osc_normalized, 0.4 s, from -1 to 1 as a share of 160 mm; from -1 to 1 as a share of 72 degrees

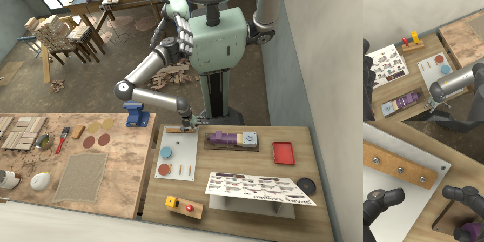R 360 -210 47, -1 3 -100, -33 94 3, 44, tips 0 -32 129, 23 102 129, 0 30 131, -23 103 129. L 388 -188 707, 69 -38 -61, -58 -80 -15, 126, tips 0 76 145, 23 -74 147, 0 -74 147, -23 -74 147. Base. Camera 901 -92 1087, -50 -15 -85, 5 98 -21

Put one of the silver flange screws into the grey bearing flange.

[0.002, -0.001, -0.024, 0.000, 0.000, 0.000, 0.38, 0.000, 0.032, -0.001, 0.000, 0.000, 0.000, 0.000, -0.018, 0.000, 0.000, 0.000, 0.000, 0.000, 0.000, 0.000, 0.000, 0.000, 0.000, -1.00, 0.000, 0.000, 0.000, 0.000, 0.000, 0.000, 0.000, 0.000, 0.000, 0.000, 0.000, 0.000, 0.000, 0.000, 0.000]
